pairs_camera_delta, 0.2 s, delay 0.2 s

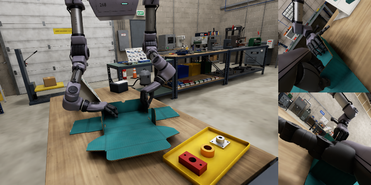R -159 142 850, 52 80 29, 83 -56 4, 57, tips 123 11 37, 24 86 125, 5 81 125, -14 85 122, -36 86 110. L 44 72 858, -3 100 8, 98 1 17, 0, tips 15 -42 124, 21 -55 125, 5 -53 126, -11 -47 121, -28 -48 109. Base. Camera 378, -7 -95 -30

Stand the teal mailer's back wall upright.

R: position x=-1 y=+9 z=+6 rotation rx=+0.0 ry=-0.2 rz=+0.3 grip=-1 thumb thumb_x=+1 thumb_y=+1 thumb_z=+1 index index_x=+0 index_y=+0 index_z=+0 middle middle_x=+0 middle_y=+0 middle_z=+0 ring ring_x=+0 ring_y=+1 ring_z=+0 little little_x=+0 little_y=+0 little_z=+0 | L: position x=+0 y=+0 z=+0 rotation rx=+0.1 ry=+0.0 rz=-0.1 thumb thumb_x=+5 thumb_y=-31 thumb_z=-16 index index_x=-1 index_y=+18 index_z=-9 middle middle_x=+0 middle_y=+15 middle_z=-8 ring ring_x=+0 ring_y=+0 ring_z=+0 little little_x=+0 little_y=+0 little_z=+0 | base forward=+0 left=+0 turn_left=+0.0
